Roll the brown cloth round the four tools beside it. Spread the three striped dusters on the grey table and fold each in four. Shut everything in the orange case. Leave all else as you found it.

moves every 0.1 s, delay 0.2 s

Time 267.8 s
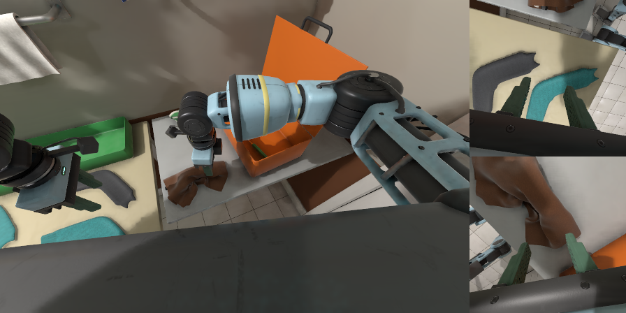C557 R483608313500600500508500600053e560543311 L417590281500600500538500408050e358543233 E494557

R507496500500506500500
hold
hold
R500500501
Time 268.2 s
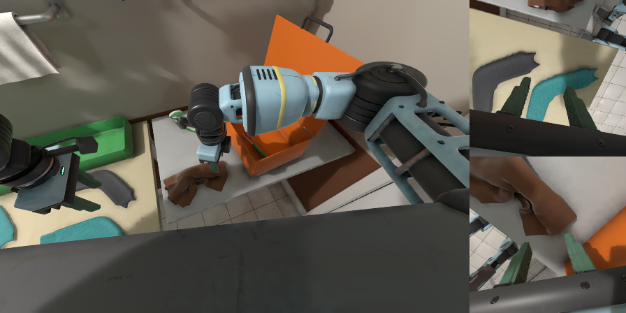C557 R487604313500600500521500598050e563541311 L417589281500600500538500408050e358543233 E494557

hold
E508500
E529500
E552500
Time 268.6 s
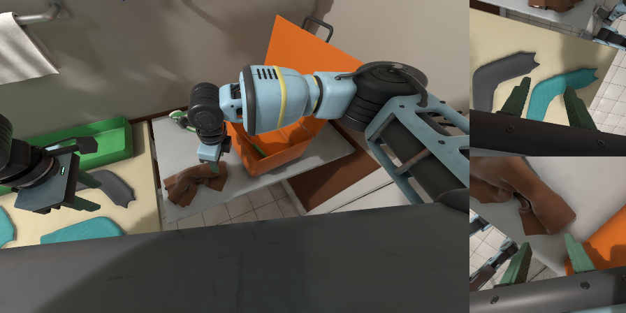C557 R488604313500600500521500598050e563541311 L417589281500600500538500408050e358543233 E494557

E561500
E548500
hold
hold
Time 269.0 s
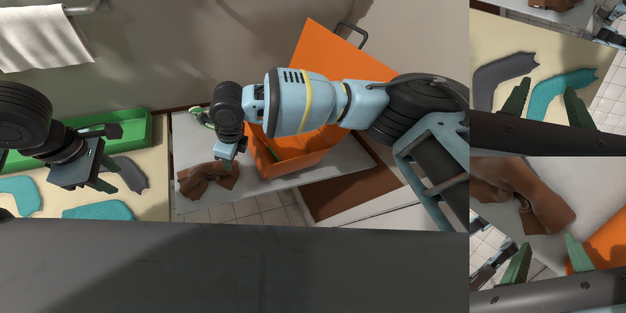C557 R504604314500600500540500592050e577541297 L428589296500600500519500402050e360543261 E506557

hold
hold
hold
hold
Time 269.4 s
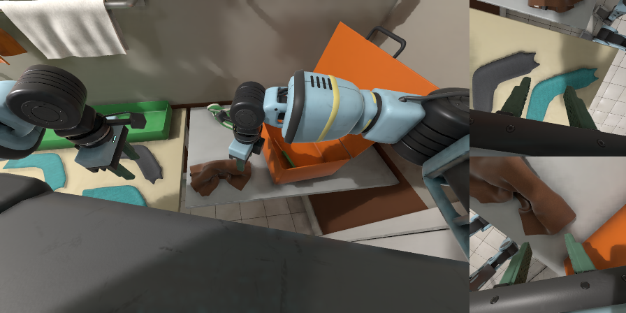C557 R509604314500600500545500589050e581541292 L432589301500600500513500401050e362543270 E509557

R500501499500503500500 L501501500500497500500
R499502498500507500500 L503502500500494500500
R499505497500511500500 L506504499500490500500
R499506496500514500497 L508505499500486501497
R499507495500517500500 L510506499500483501500e506501511
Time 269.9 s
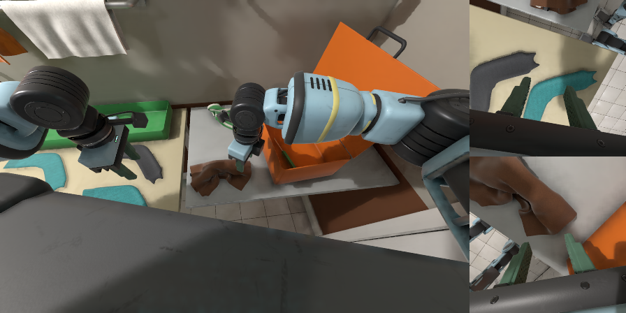C557 R508605313500600500553500585050e581542292 L434590301500600500522500402050e363544271 E509557

R499507495500518500500 L510507499500482500500e506502509
R499508495500518500500 L510507499500482499500
R498508495501518500500 L510507499500482500500
R498508495501518500500 L510506499500482500500
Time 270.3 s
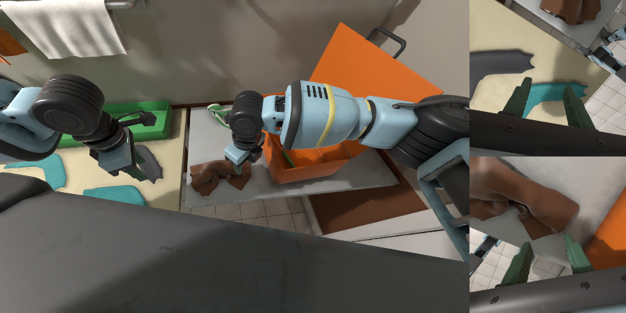C557 R508609311500600499573500568047e581545292 L438593300500600500546500411047e366546275 E509557

R498507495500519501497 L510506499500482500497
R499507495500519501500e500504500 L510507499500482500500
R499507496500518500500e500503500 L510507499500482500500
R499507496500518500500e499504500 L510506499500483500500
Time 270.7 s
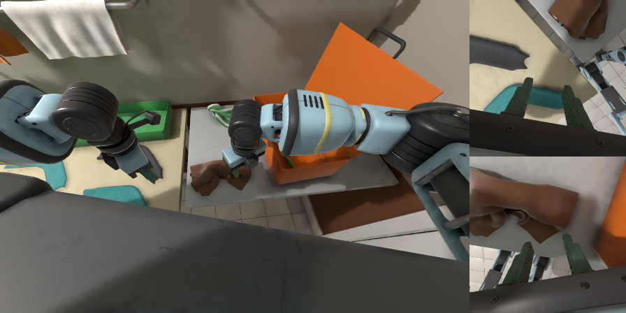C557 R507612308500600500590500544044e581547291 L442596300499600500568501427044e369549279 E509557

R498507495500518500500 L511506499500483500500
R499508495500516500500 L511507498500482500500
R499508496501512500500 L512508498500482499497
R499509497501507500500 L513509498500482499500e508506508
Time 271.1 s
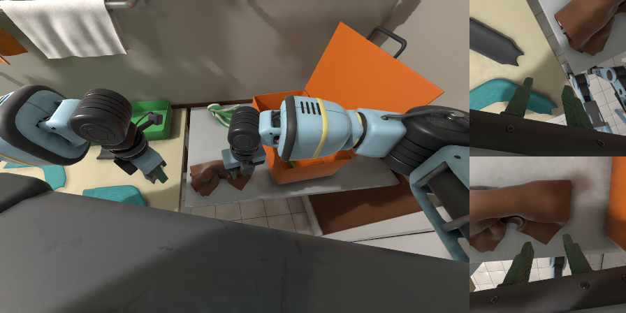C557 R507615306500600499598500520044e581549291 L447599299499600500585501448044e373552283 E509557

R499510498500504500500 L514510498500482500500e512506511
R500510499 L514510499500482500500
R500510499 L514510498500482500500
R500509499 L514510498500481500500
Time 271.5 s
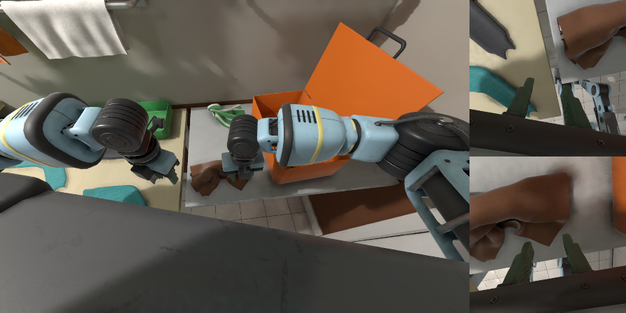C557 R506619305500600500599500512044e580552291 L452603298499600500596501473041e377555287 E509557

R500509498 L514510498500482500500
R500509498 L514510498501483500500
R500509499 L513509498500484500500
R500507500 L509507499500488500500
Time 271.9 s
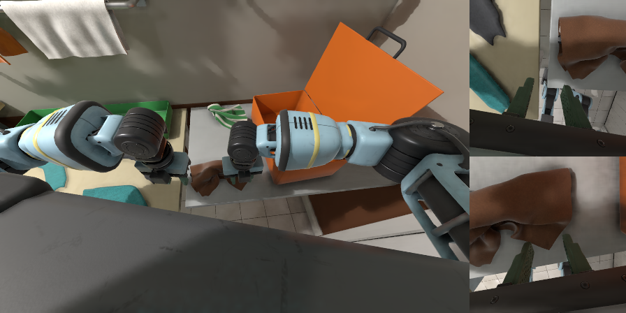C557 R506623305500600500599500512044e580554290 L459607298499600500600501500041e383560291 E509557

R500505500 L506504499500492500500
L503502499
L501501500500499499500
hold
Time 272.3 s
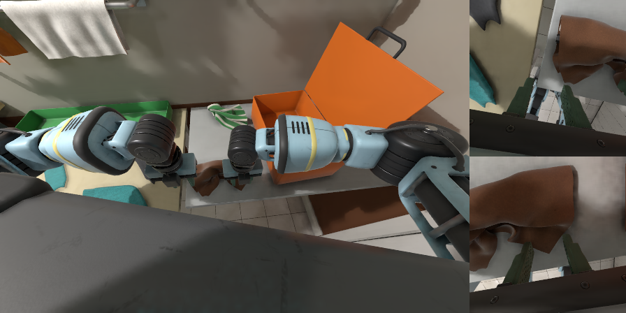C557 R506625305500600500599500513044e580556290 L461609297499600500599501513041e386563293 E509557

hold
R498502500
R497504499
R496505499500499500500
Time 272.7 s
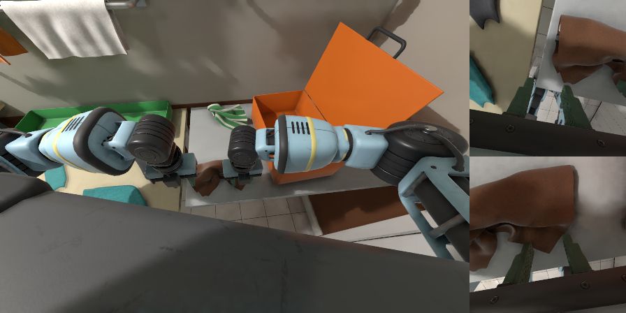C557 R506625305500600500599500513044e580556290 L461610297500600500599500513041e386563292 E509557

R497505500
R498503500
hold
hold
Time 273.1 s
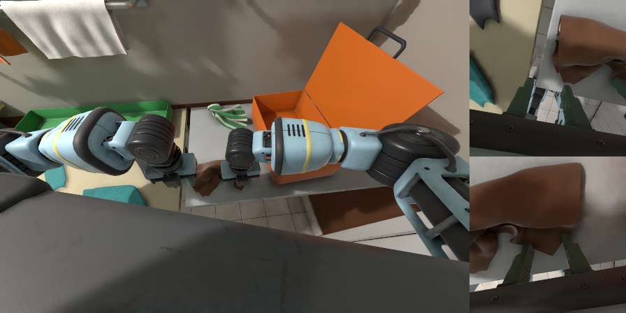C557 R505627304500600500599500513044e578557290 L461610297500600500599500513041e386563292 E509557

hold
R500501500
R500502500
R500503500
R500503500
R500503500
